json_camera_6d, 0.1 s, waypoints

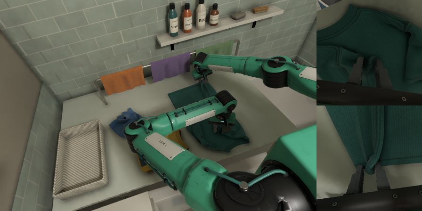R 282 -159 1155, 25 38 89, -92 39 10, 22. L 300 122 895, 13 67 73, -96 -9 25, 24. Base. Camera 820, -13 -66 -74
{"right": {"position": [0.282, -0.159, 1.155], "rotation": [0.308, 0.842, -0.443, -0.917, 0.386, 0.096], "gripper": 0.022}, "left": {"position": [0.300, 0.122, 0.895], "rotation": [-0.230, 0.740, -0.632, -0.965, -0.087, 0.249], "gripper": 0.024}, "base": [0.000, 0.000, 0.000]}

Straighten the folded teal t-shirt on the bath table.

{"right": {"position": [0.269, -0.164, 1.135], "rotation": [0.308, 0.843, -0.441, -0.918, 0.386, 0.096], "gripper": 0.025}, "left": {"position": [0.270, 0.125, 0.898], "rotation": [-0.222, 0.741, -0.633, -0.966, -0.082, 0.244], "gripper": 0.027}, "base": [0.000, 0.000, 0.000]}
